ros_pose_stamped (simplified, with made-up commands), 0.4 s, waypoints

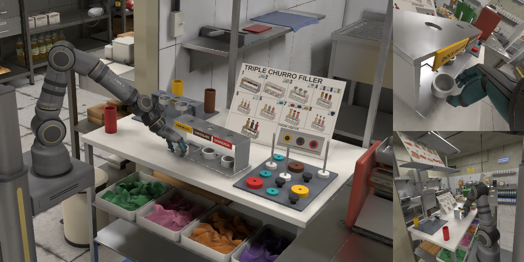R 357 -337 30, 33 0 -94, 0 -100 0, 31, tips 13 16 105, 18 61 106, 4 59 105. Base. Camera -1011 -1387 890, 74 53 -41, 59 -81 3
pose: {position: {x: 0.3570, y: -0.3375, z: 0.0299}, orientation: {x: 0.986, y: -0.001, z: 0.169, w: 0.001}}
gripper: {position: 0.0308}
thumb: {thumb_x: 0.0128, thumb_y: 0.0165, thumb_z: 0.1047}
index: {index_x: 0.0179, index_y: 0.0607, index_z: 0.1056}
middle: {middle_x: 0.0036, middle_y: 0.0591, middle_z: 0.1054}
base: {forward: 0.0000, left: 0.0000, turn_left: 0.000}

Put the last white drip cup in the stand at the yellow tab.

pose: {position: {x: 0.3576, y: -0.3383, z: 0.0299}, orientation: {x: 0.988, y: -0.001, z: 0.157, w: 0.002}}
gripper: {position: 0.0189}
thumb: {thumb_x: 0.0128, thumb_y: 0.0230, thumb_z: 0.1038}
index: {index_x: 0.0179, index_y: 0.0543, index_z: 0.1046}
middle: {middle_x: 0.0037, middle_y: 0.0543, middle_z: 0.1053}
base: {forward: 0.0000, left: -0.0002, turn_left: 0.000}
